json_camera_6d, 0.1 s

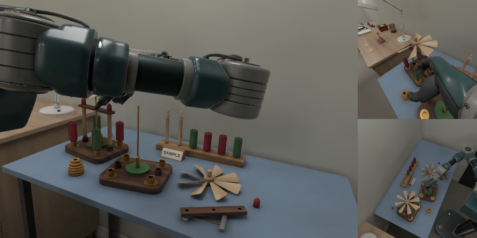R -247 -52 829, -69 71 16, -6 -28 96, 64, tips 15 7 124, 24 86 126, 6 87 125, -10 41 66, -21 39 60. Base. Camera 1248, 6 -96 -28
{"arm": {"position": [-0.247, -0.052, 0.829], "rotation": [-0.721, -0.652, -0.237, -0.065, -0.277, 0.959], "gripper": 0.064, "thumb": [0.015, 0.007, 0.124], "index": [0.024, 0.086, 0.126], "middle": [0.006, 0.087, 0.125], "ring": [-0.010, 0.041, 0.066], "little": [-0.021, 0.039, 0.060]}, "base": [0.000, 0.000, 0.000]}

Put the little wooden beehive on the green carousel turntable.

{"arm": {"position": [-0.286, -0.011, 0.839], "rotation": [-0.797, -0.588, -0.137, 0.032, -0.268, 0.963], "gripper": 0.064, "thumb": [0.015, 0.007, 0.124], "index": [0.024, 0.086, 0.126], "middle": [0.006, 0.087, 0.125], "ring": [-0.010, 0.041, 0.066], "little": [-0.021, 0.039, 0.060]}, "base": [0.000, 0.000, 0.000]}
